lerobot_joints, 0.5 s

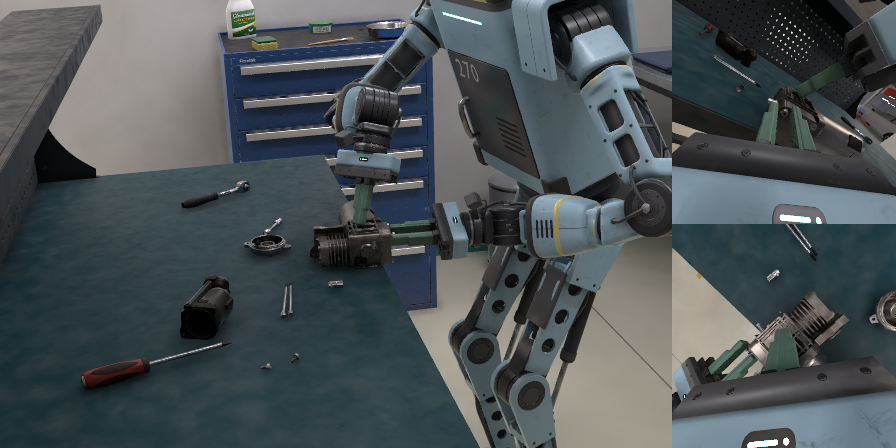R joints 67 1 -72 100 -147 90 36, 411 125 91, 31 30 -90, 72 -70 2, 0. L joints 7 45 -55 122 -87 -50 -55, 353 164 61, 97 -23 0, -22 -92 33, 18. Torso joints 467. Base. Camera 959 1721 697, -28 -90 -34, -95 32 -5
{"right_j1.pos": 67.0, "right_j2.pos": 1.0, "right_j3.pos": -71.7, "right_j4.pos": 100.1, "right_j5.pos": -147.3, "right_j6.pos": 89.8, "right_j7.pos": 35.9, "right_grip.pos": 0, "left_j1.pos": 7.1, "left_j2.pos": 44.6, "left_j3.pos": -55.0, "left_j4.pos": 121.5, "left_j5.pos": -87.0, "left_j6.pos": -50.2, "left_j7.pos": -54.6, "left_grip.pos": 16, "t1.pos": 467.3, "forward.pos": 0.0, "left.pos": 0.0, "turn_left.pos": 0.0}

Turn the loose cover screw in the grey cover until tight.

{"right_j1.pos": 66.6, "right_j2.pos": 0.9, "right_j3.pos": -72.2, "right_j4.pos": 98.8, "right_j5.pos": -147.4, "right_j6.pos": 89.0, "right_j7.pos": 35.6, "right_grip.pos": 0, "left_j1.pos": 6.0, "left_j2.pos": 43.7, "left_j3.pos": -53.4, "left_j4.pos": 121.1, "left_j5.pos": -88.1, "left_j6.pos": -49.1, "left_j7.pos": 11.9, "left_grip.pos": 16, "t1.pos": 466.7, "forward.pos": 0.0, "left.pos": 0.0, "turn_left.pos": 0.0}
